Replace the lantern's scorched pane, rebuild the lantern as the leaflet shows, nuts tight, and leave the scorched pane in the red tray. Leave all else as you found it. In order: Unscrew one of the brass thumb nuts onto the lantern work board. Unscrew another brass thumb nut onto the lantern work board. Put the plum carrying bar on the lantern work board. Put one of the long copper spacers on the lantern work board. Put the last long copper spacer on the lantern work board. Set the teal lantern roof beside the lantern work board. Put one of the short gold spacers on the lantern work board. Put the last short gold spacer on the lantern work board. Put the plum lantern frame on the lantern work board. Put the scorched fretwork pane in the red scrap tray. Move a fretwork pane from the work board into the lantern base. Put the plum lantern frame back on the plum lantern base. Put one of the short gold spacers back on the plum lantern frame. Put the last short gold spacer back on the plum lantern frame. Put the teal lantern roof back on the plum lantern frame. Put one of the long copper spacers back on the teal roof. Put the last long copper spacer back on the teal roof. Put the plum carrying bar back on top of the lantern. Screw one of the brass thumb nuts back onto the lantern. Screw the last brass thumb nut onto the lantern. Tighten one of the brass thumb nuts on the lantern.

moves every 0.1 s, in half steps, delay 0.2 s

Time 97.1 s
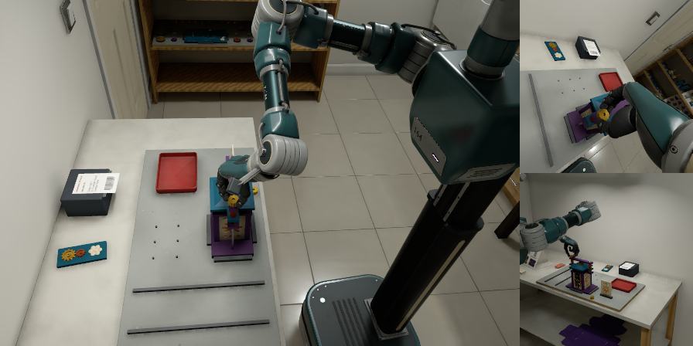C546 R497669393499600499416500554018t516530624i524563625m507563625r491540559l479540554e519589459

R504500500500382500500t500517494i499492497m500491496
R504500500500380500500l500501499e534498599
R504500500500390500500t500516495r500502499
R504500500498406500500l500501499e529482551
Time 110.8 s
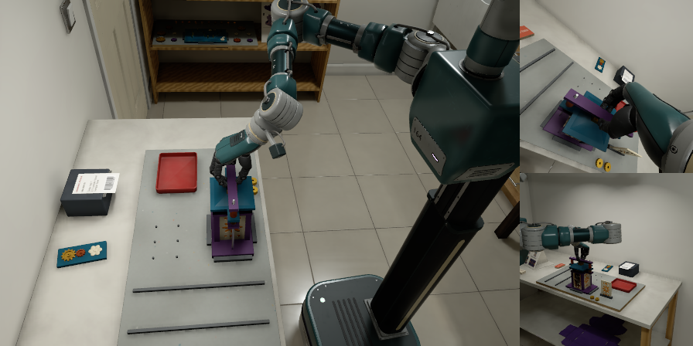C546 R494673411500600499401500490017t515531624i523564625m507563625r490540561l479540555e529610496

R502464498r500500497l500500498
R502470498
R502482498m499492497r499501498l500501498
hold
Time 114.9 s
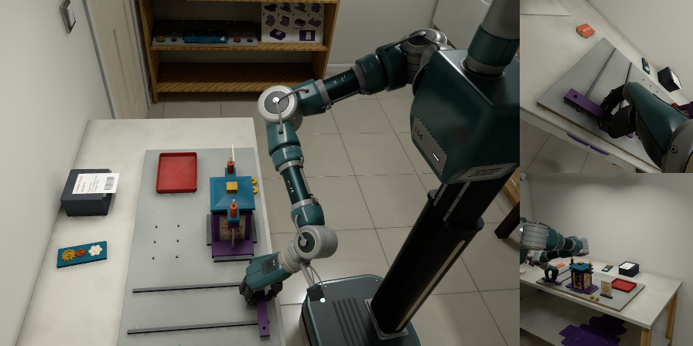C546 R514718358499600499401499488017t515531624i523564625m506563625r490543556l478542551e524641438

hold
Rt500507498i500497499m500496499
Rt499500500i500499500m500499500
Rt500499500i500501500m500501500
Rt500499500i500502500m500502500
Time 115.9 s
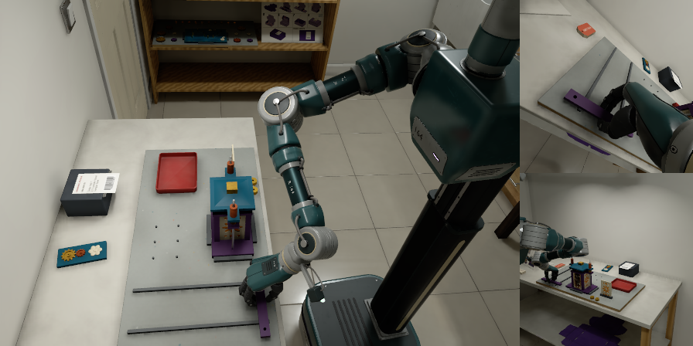C546 R514718358499600499401499488022t515529624i523566625m506566625r490543556l478542551e524641438

R493440507t500501500i500498500r500498504l500498503e483462514
R481422514m500499500r500497505l501498506e478448522
R470408523t500499500r500499506e477440534
R463404532i500501500e480440546
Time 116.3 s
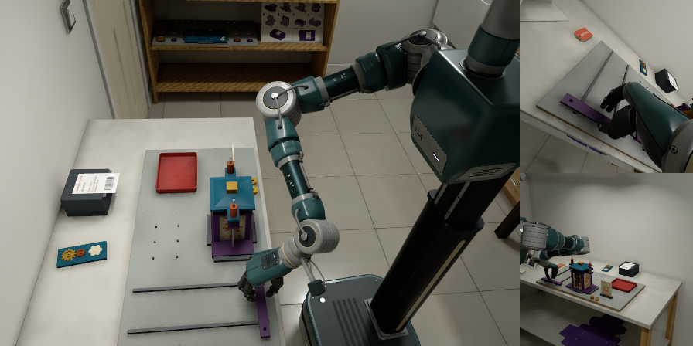C546 R513709359499600499401499489021t515529624i523565625m506565625r490541558l478540553e521634440

R459404538r500500503l500500502e485440550
R460408542502502500500i500501501r500500502l500500502e489444551
R462410548r500500502e493446555
R467414555r500500502l500500502e498446562
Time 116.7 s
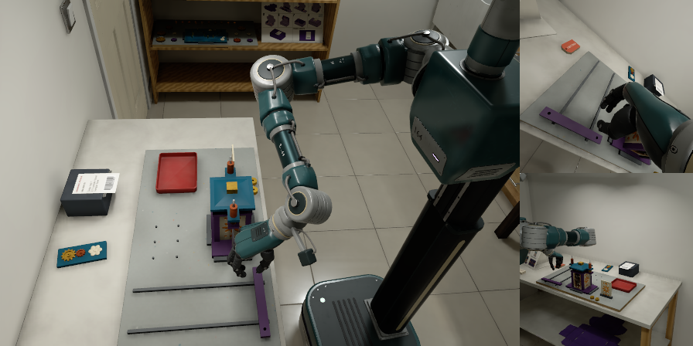C546 R505690366499600499401499489023t515528624i523566625m506566625r490541564l479539557e517622450

R472416563e503446574
R478424568500502498500e509454573
R485436576e515462577
R493458571e517472575
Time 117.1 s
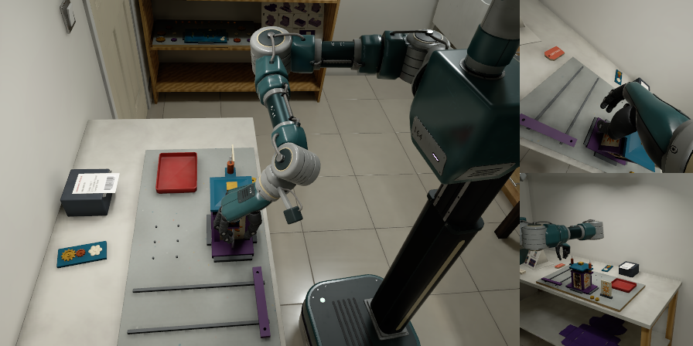C546 R498673378499600499401499489023t515528624i523566626m506566625r490540566l478539559e517612465

R500488560502500500500
R502518540
R502544522
R503554508
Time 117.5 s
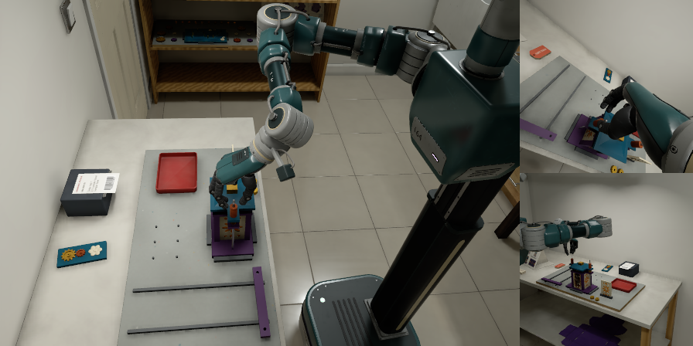C546 R496666391500600499400500490023t515528624i523566626m506566625r490540566l478539560e521609477

R502548502
R502534500t500504501i500494500m500495500
R502518500
R502508498t500505500i500493500m500495500
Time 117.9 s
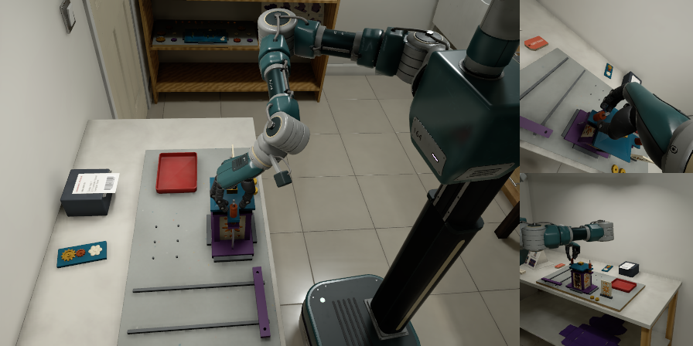C546 R496676393500600500400500490023t515528624i523566626m506566625r490540566l478539560e521614478

R504502498t500506500i500494500m500495500
R504500498t500503499i500498499m500499499
Rt501507498i499497498m500498499r500500499l501500499
Rt502511496i499495497m500497498r500500497l501500497
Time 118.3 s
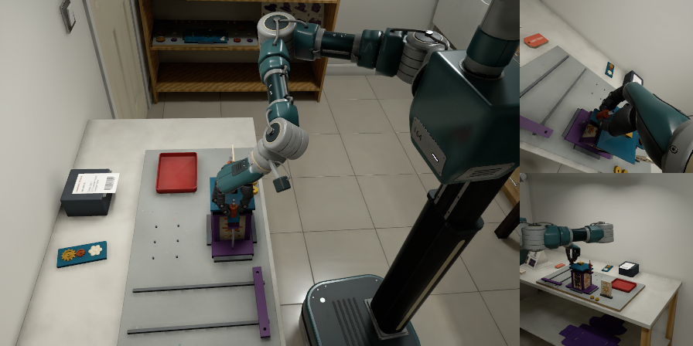C546 R496678393500600500400500490012t515532625i524559626m506559626r490540566l478539560e521615478

Rt502512496i499494498m500496498
Ri499493498m500495498r500500497l501500497
R502496498r500500497l500500498
R502484498l500500498
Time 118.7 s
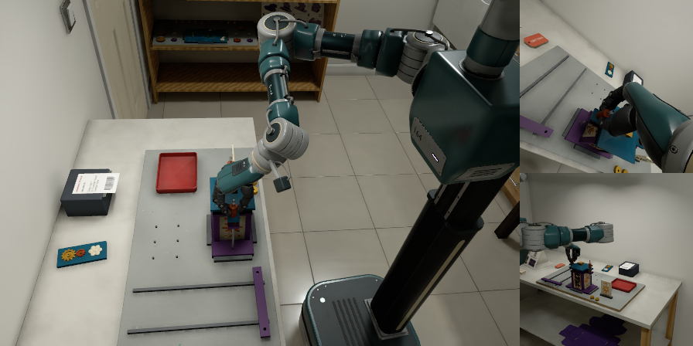C546 R496678394500600500400500490010t515534624i524559625m506559625r490540563l479539557e521615478

R502470498t501511497r500500497l500500498e500482502
R502454498e500472502
R502446498r500501497l500501498e500470502
R504444498e500470504
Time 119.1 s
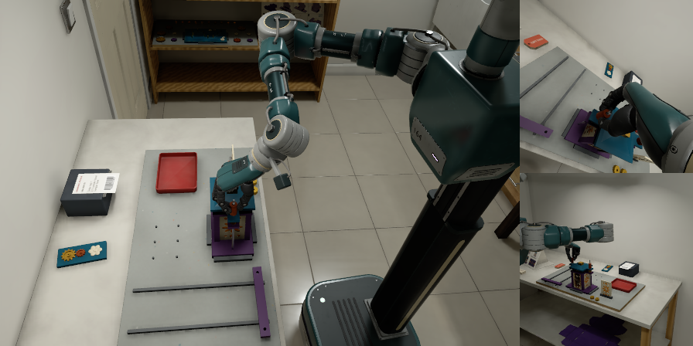C546 R496674394500600500400500490010t515534624i524559625m506559625r490540560l479540554e521612478

R504446502t501510497i499495498m500497498r499501498l500501498
R509452515t501508498i499495499m500498499r499501498
R519466532l500501499
R532478563r500502499
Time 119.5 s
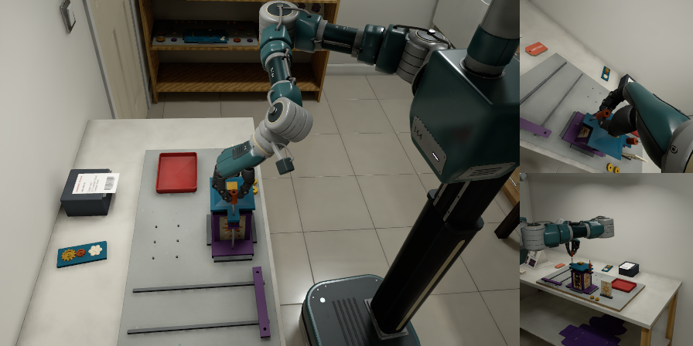C546 R497663394500600500400500490010t515534624i524559625m507559625r490541557l479541552e522606480

R542492586i499495498
R544506602e562500603
R542518606t502509498m499496499
R534528605t502510497i499494498
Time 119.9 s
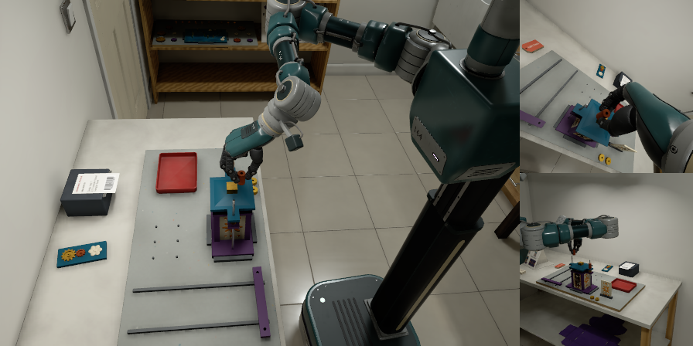C546 R503659408499600499400499490011t515533624i524559626m507560625r490543556l478542551e530605496

R530538604
R522546602502502498500
R518552601
R511560595
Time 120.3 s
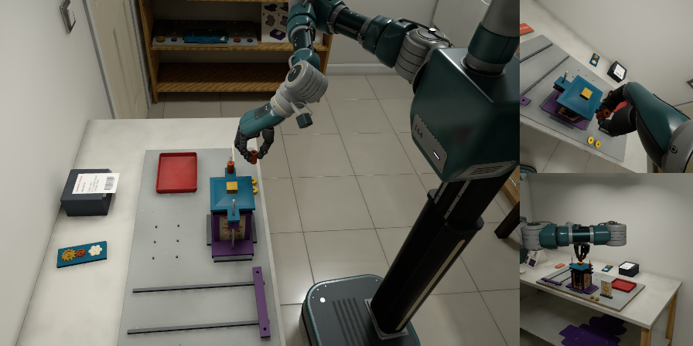C546 R509666430500600500400500490010t515534624i524559626m506559625r490543556l478542551e548609516

R505568592
R500576584t502511497i499493498m500496498
R499584576
R498594564
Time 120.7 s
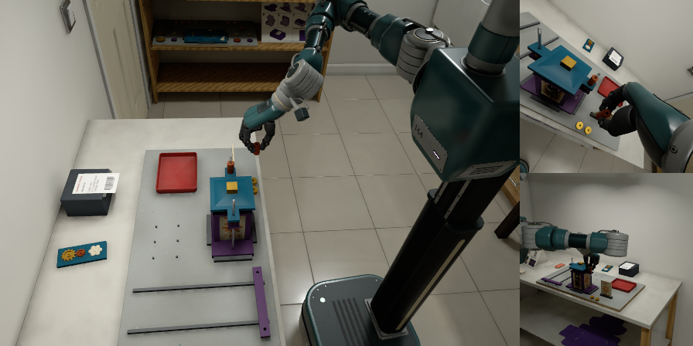C546 R510679450500600500400500491010t515534624i524559626m506559625r490543556l478542551e567611527

R497600555
R498604540
R501602528
R501582514
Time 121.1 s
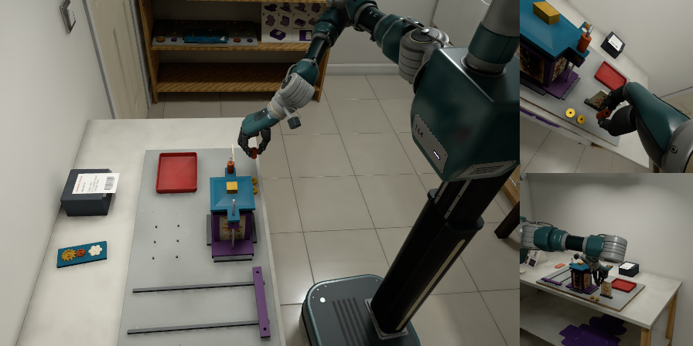C546 R509695462500600500400500491010t515534624i524559626m506559625r490543556l478542551e571613529

R503558506e477514490
R502530500
R502512498
R502504498
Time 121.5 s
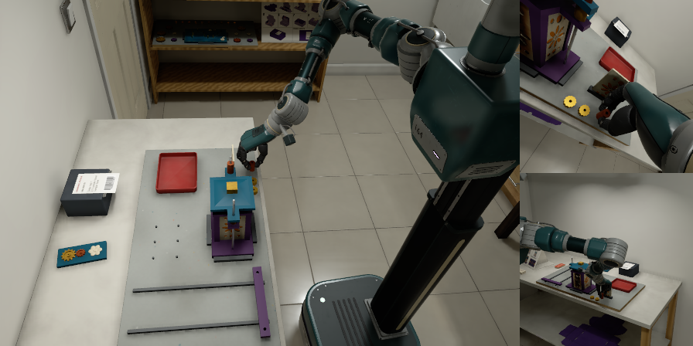C546 R508714466501600500400501491010t515534624i524559626m506559625r490543556l478542551e566617527

hold
R502500498
hold
hold
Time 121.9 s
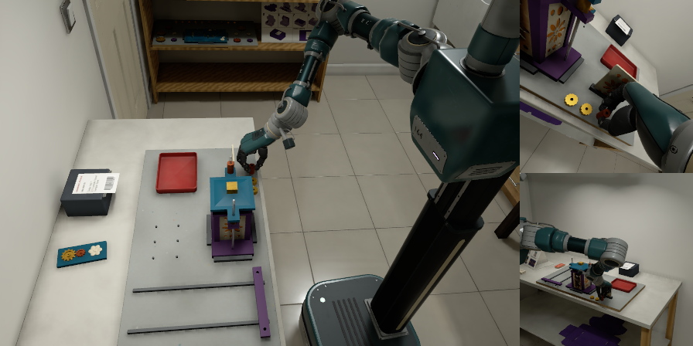C546 R508715466500600500400500491010t515534624i524559626m506559625r490543556l478542551e566618526

hold
R504504500498498502500
R504510500496498504500
R504512502496500504500
R504508500
R504504498t501510497i498492497
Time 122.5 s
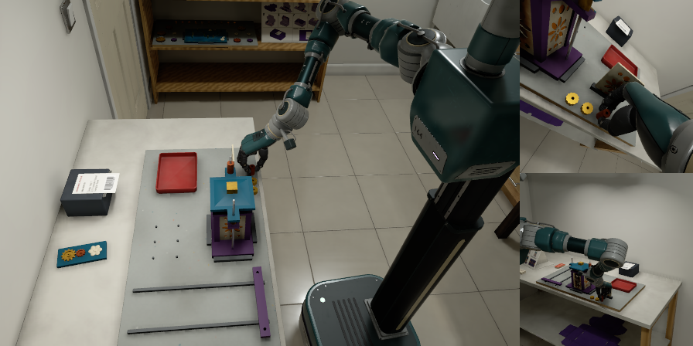C546 R509717466498600499400498490010t515534624i524559626m506559625r490543556l478542551e566618526

hold
hold
hold
Rt501506499i499496499m500498500
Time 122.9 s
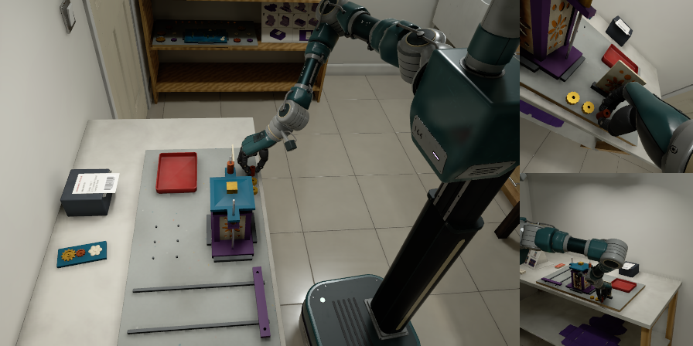C546 R509717466498600498400498491010t515534624i524559625m506559625r490543556l478542551e566618526

Rt501500500i500501500m500500501
Rt500499500m500501500
Rt500499500i500502500m500502500
Rt500498500i500502500m500503499
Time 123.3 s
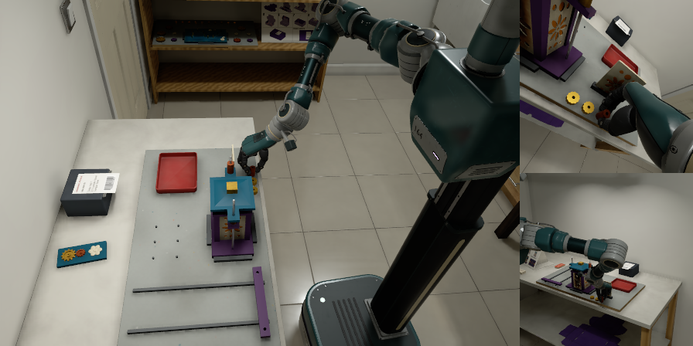C546 R509717466498600498400498491013t515532625i524560626m506560626r490543556l478542551e566618526

Rt500498500i500503500m500503500
hold
Ri500502500r500500503l500498504
Rm500501500r500498506l500499503
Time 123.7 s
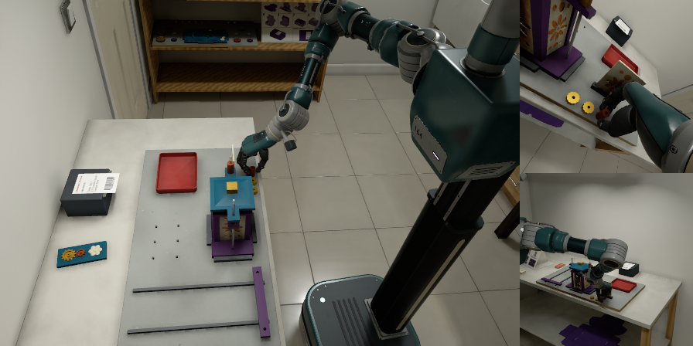C546 R509717466498600498400498491018t515530625i524563626m506563625r490543556l478542551e566618526

Rr500499504l501497504
R502494498t500498500i500502500m500502500r500498505l501499505
R502484498r500498504
R502474498
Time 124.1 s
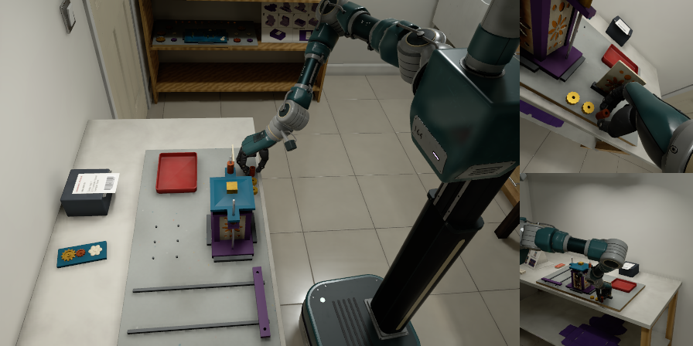C546 R509717466498600498400498491020t515530625i524564626m506564625r490541562l479539556e566618526

R502470500r500500502
R502458498l500500501
R501440492
R502420482
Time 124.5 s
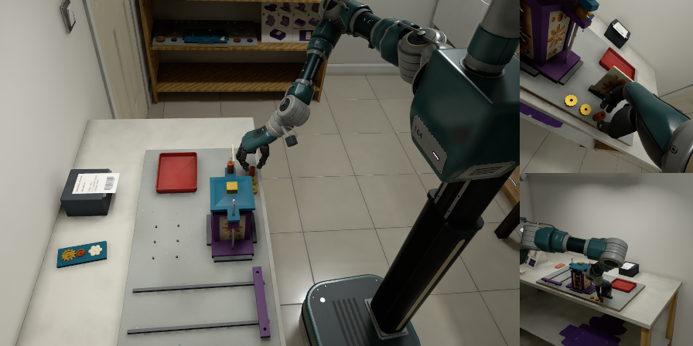C546 R509711466498600498400498491022t515528625i524566626m506565625r490540565l479539559e569616528

R503408470
R504402459500500498500
R501402452
R499404446
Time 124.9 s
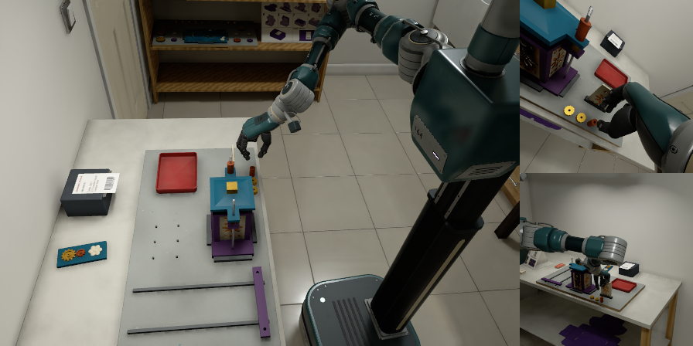C546 R509696462498600498400498491022t515528625i524566626m506565625r490540566l479539560e573613530

R496408442
R490410439502500500500e450486483
R484414435
R472418434502500498500
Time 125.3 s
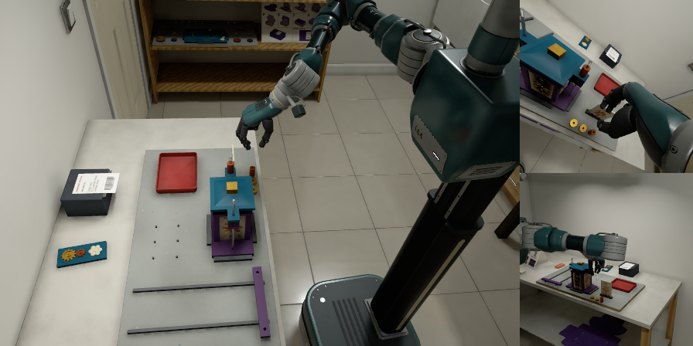C546 R508677451499600498400498491022t515528625i524566626m506565625r490540566l479539560e570611529

R463428433
R456448436
R454474444502500500500
R458508456
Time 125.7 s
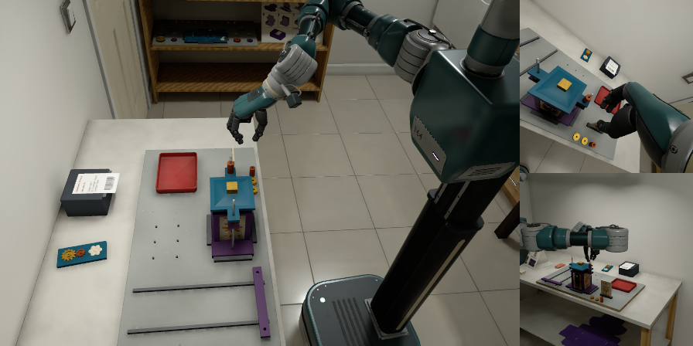C546 R501660436500600499400500491022t515528625i524566626m506565625r490540566l479539560e551606519

R465540467e463508471
R478562480
R491566491
R500560496
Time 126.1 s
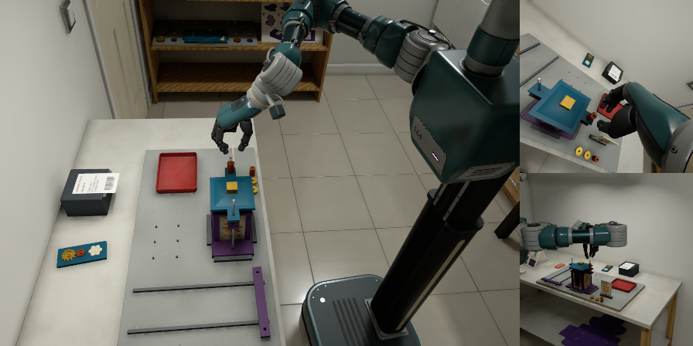C546 R493666430500600500400500491022t515528625i524566626m506565625r490540566l479539560e542608511

R502548500
R502534498t500506500i500494500m500495500
R504518498
R504506498t500506500i500494500m501495500
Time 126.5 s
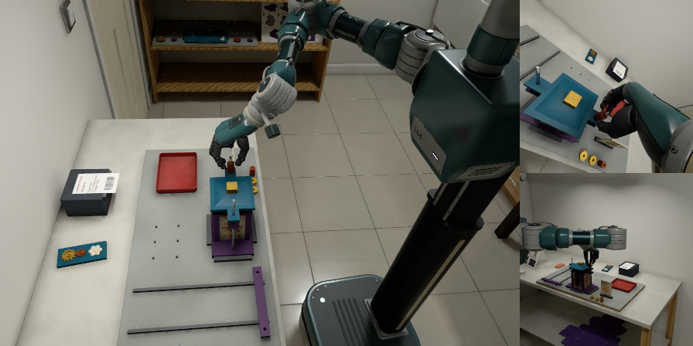C546 R493677429500600500400500491020t515529625i524565626m506564625r490540566l479539560e541612510

Rt500501500i500495500m501495500
Rt501504499i499498499m500499499
Rt501509497i499496498m499497498r500500498l500500498
Rt501514496i499496498m499496498r500500497l501500497
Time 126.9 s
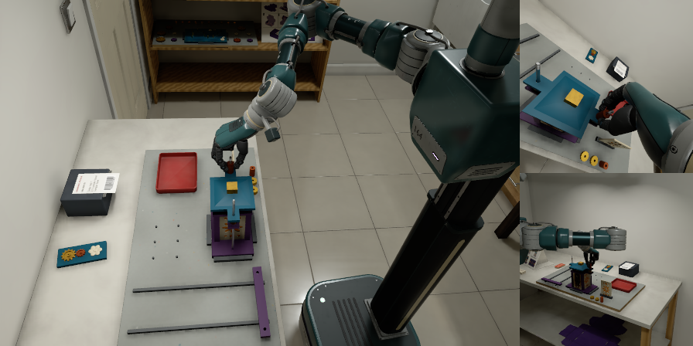C546 R493677429500600500400500491012t515532625i524559626m507559626r490540566l479539560e541613510

R502500498t501512496i499495498m500496498
Ri499494498m500495498r500500497l501501497
Rr500500497
Rl500500498
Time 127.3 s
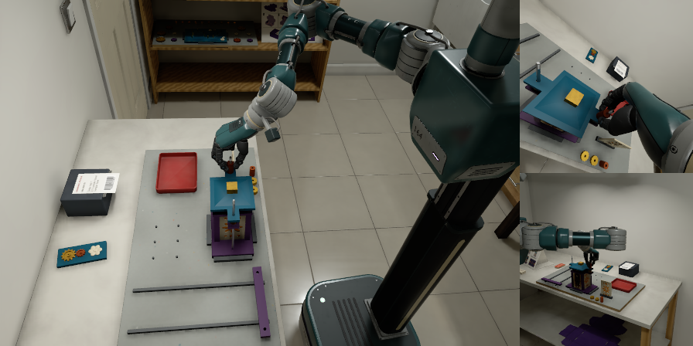C546 R493678429500600500400500491009t515535624i524559625m506559625r490540562l479539557e541613510

R502496498r500500497l500500498
R502484498
R502468498r500501497l500501498
R502454498
R502446498e505472508
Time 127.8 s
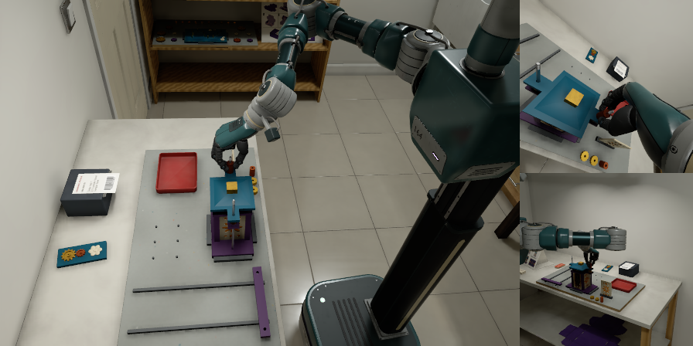C546 R493676429500600500400500491009t515535624i524559625m506559625r490540559l479540554e542612510

R502442498t500511497r499501499l500501498
R504444500
R511452507
R522470518t500510497r500501499
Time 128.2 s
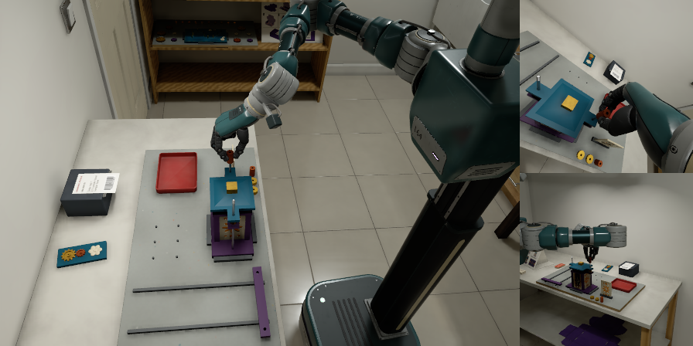C546 R493665429500600499400500491009t515535624i524559625m506559625r490541557l478541552e542607511

R538498539
R550530556
R553556567
R549570572
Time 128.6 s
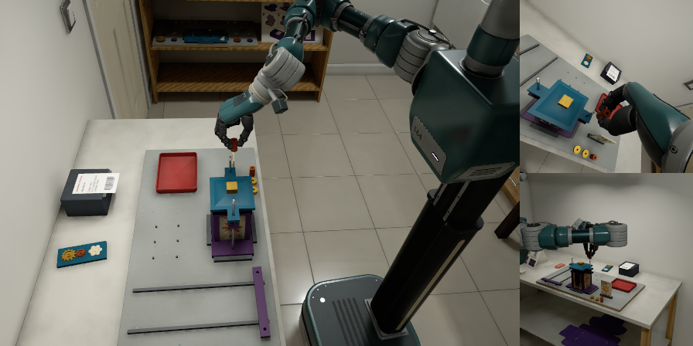C546 R498662435500600499400500491009t515535624i524559625m506559625r490542556l478541551e550607518

R539580573
R531584571
R523588572
R517588573
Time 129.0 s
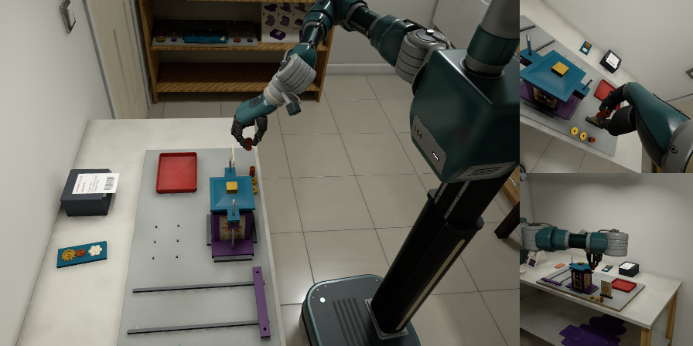C546 R506676450500600500400500491009t515535624i524559625m506559625r490542556l478541551e566611527

R509592571
R505592568
R502594560
R501590550
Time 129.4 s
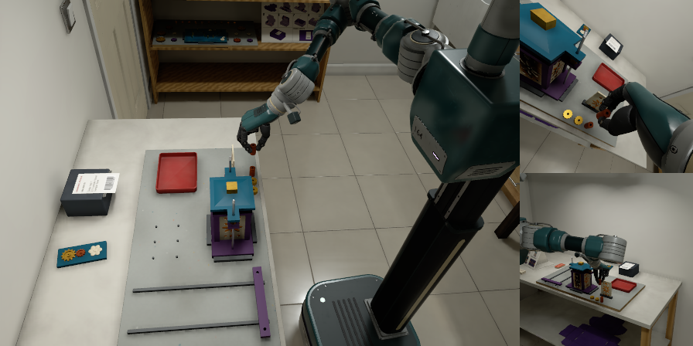C546 R508695465500600500400500491009t515535624i524559625m506559625r490542556l478541551e575612530

R501576532
R500554516t499510497r500501500
R500528504
R502512500
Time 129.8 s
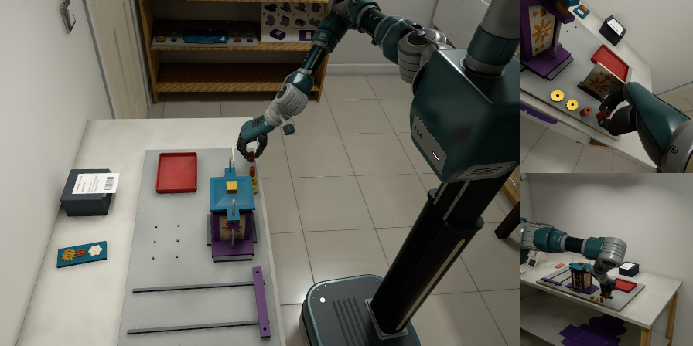C546 R508712474500600500400500491009t515535624i524559625m506559625r490542556l478541551e573615530

Re494496499
hold
R500498498
hold
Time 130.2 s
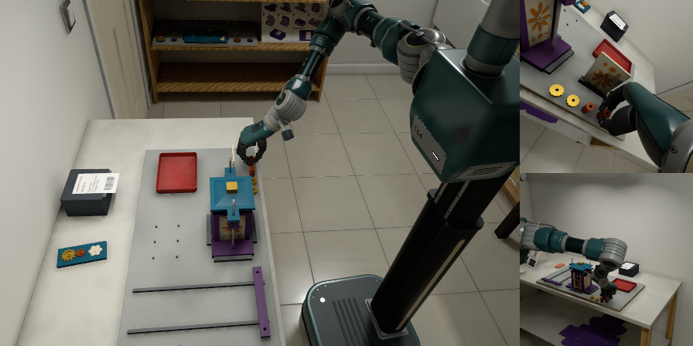C546 R508715474500600500400500491009t515535624i524559625m506559625r490543556l478541551e571615529

hold
hold
R502504500500498502500
R504510500
R504512498
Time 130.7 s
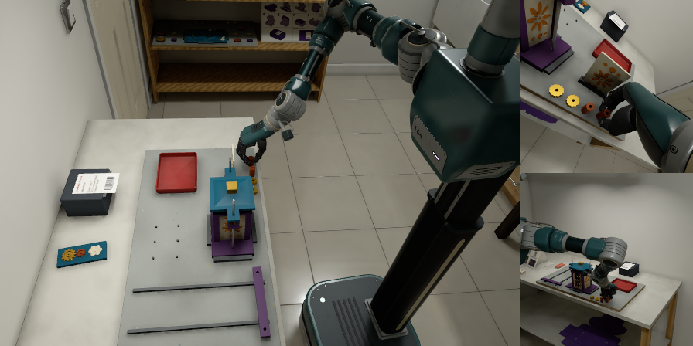C546 R508715474500600500400500491009t515535624i524559625m506559625r490543556l478541551e571615529

R502508498
R502504498
hold
hold
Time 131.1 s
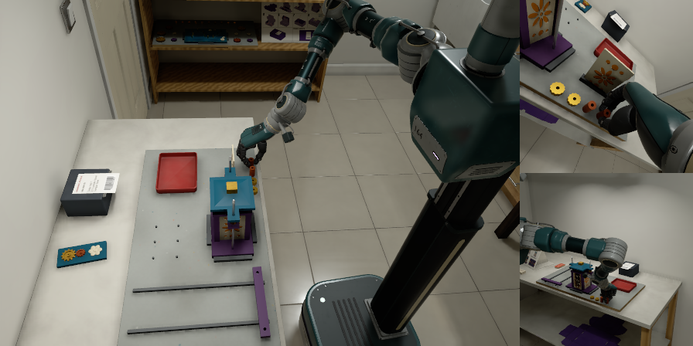C546 R508717475499600500401499490009t515535624i524559625m506559625r490543556l478541551e570616529

hold
Rt500505498i499498499m500498499
Rt501500500i500499500m500499500
Rt500499500i500501500m500501500
Rt500499500i500502500m500502500
